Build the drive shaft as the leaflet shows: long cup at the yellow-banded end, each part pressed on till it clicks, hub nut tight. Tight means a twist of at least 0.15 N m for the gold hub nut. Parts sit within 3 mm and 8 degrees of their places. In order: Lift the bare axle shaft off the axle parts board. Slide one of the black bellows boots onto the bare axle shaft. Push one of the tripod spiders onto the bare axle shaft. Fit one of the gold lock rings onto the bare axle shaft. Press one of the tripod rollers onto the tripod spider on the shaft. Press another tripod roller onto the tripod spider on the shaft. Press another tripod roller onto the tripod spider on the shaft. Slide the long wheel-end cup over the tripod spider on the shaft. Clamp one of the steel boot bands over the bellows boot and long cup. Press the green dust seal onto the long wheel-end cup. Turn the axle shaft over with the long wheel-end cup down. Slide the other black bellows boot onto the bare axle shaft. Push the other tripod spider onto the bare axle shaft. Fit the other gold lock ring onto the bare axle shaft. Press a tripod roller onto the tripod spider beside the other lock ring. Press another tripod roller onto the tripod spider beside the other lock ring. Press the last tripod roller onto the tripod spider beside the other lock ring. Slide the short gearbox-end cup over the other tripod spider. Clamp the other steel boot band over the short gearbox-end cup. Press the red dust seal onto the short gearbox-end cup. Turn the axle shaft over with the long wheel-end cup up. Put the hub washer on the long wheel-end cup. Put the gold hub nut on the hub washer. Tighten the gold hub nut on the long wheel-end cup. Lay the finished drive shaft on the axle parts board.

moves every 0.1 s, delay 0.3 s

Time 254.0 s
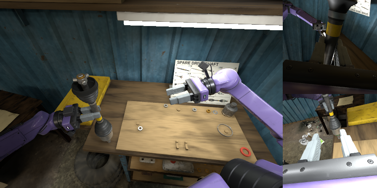C545 R530592336405529493496512599046e623596272 L458606331597499525475499597025e377584241 E477545

R563549527497514491500
R562550529497514490500
R562551531498514490500
R561551533499515489500
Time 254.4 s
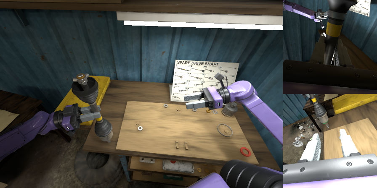C545 R549606343406533506512517598046e623601260 L458606331597499525475499597025e376584241 E477545

R560551536501515488500e502494509
R558551538502515486500
R558551539503514486500
R556551539503514486500
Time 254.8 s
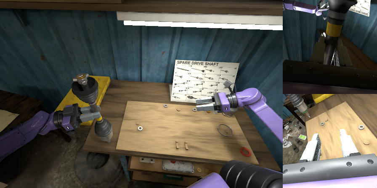C545 R573626355413544522533517593046e623600258 L458606331597499525475499597025e376584241 E477545

R554551538503514486500
R545549534502513488500
R530546527501509491500
R515539518501506494500
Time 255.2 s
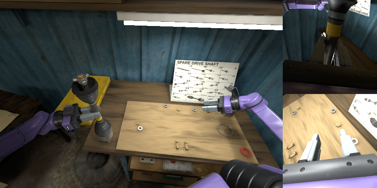C545 R593643368426555538549507587046e624599264 L458606331597499525475499597025e377584241 E477545

R505528511
R502516505
R501507502
hold
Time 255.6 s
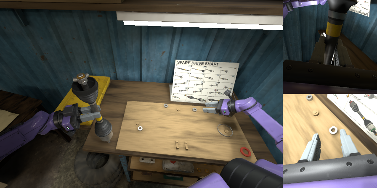C545 R602659377435561545558501581046e622601272 L458606331597499525475499597025e376584241 E477545

hold
hold
R499501501
R495504503
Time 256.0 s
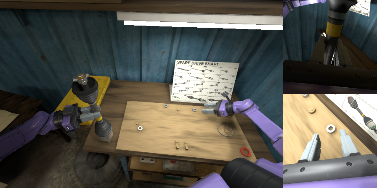C545 R602662378436562546559500581046e621602274 L458606331597499525475499597025e376584241 E477545

R489510508
R482516513
R479520516
R478520516
R482517514
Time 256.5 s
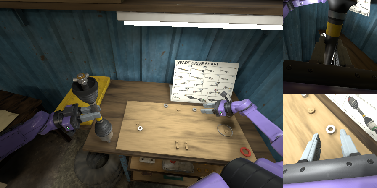C545 R600663379436562546559500581046e620602276 L458606331597499525475499597025e376584241 E477545

R486512510
R492508506
R496504503e498500505
R498502501
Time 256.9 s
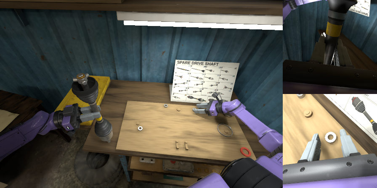C545 R593670385436562546559501581046e617606281 L458606331597499525475499597025e377584241 E477545

R499500500501500500460
R500500500501499500460
R500499500500500500466
R500499500500500500500
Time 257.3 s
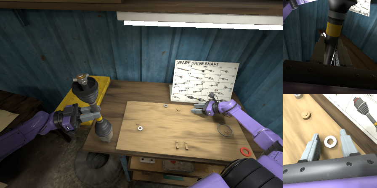C545 R591672387436562546559500581046e615608284 L458606331597499525475499597025e377584241 E477545

hold
R500496499
R500491499
R499478499
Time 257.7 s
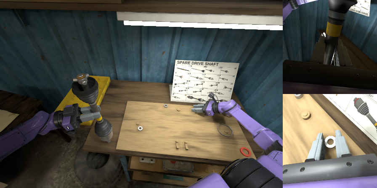C545 R591673387436562546559500581026e615608284 L458606331597499525475499597025e377584241 E477545

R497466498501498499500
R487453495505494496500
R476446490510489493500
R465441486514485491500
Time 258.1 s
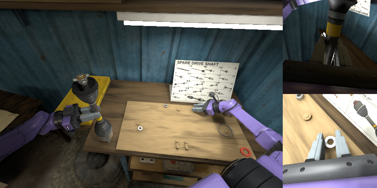C545 R591670386436562546559500581026e617606283 L458606331597499525475499597025e377584241 E477545

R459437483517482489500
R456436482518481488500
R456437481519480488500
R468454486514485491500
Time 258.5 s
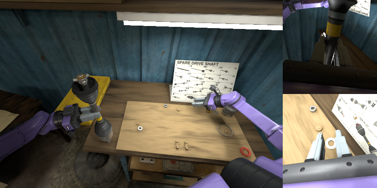C545 R584652384436562546550488586027e622598277 L458606331597499525475499597025e376584241 E477545

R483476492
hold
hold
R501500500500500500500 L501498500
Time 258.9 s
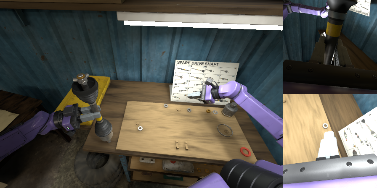C545 R571633379435561545529465589000e624596271 L458606331597499525475499597025e377584241 E477545

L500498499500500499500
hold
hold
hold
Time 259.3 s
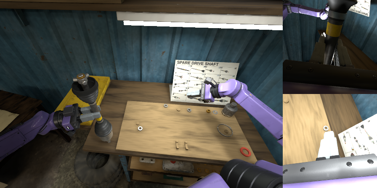C545 R568630377435561545524461589000e624596271 L458606331597499525475499597025e376584241 E477545

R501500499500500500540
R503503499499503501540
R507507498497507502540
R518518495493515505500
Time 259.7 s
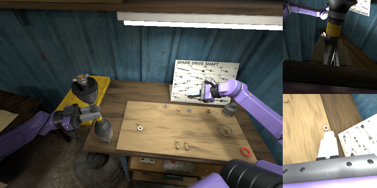C545 R568629377435562545524461589000e624596271 L458606331597499525475499597025e377584241 E477545

R528528493489524509500
R538537491486531512500
R541541490485535514500
R540543491487535515500
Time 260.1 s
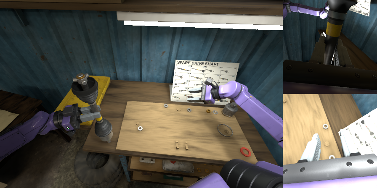C545 R571632377437562547532465588046e624597269 L458606331597499525475499597025e377584241 E477545

R535544492489531514500
R524541497492523510500
R512538502495513506500
R503528504498506503500
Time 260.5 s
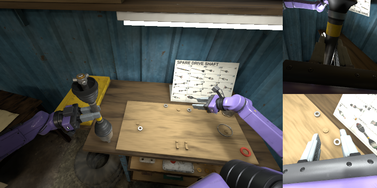C545 R584646374448562559568488572046e622603258 L458606331597499525475499597025e376584241 E477545

R500518503
hold
R500502500
hold
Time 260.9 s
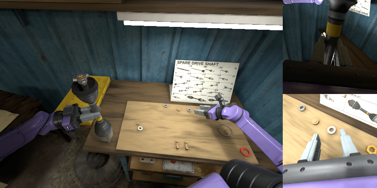C545 R590660374455562565582500557046e620608256 L458606331597499525475499597025e377584241 E477545

hold
hold
R499502501
R497504504
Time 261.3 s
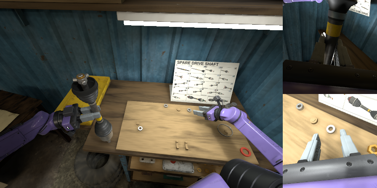C545 R590662375456561565583500556046e620609257 L458606331597499525475499597025e377584241 E477545

R492510511
R488516518
R486520522500501499500
R486520521
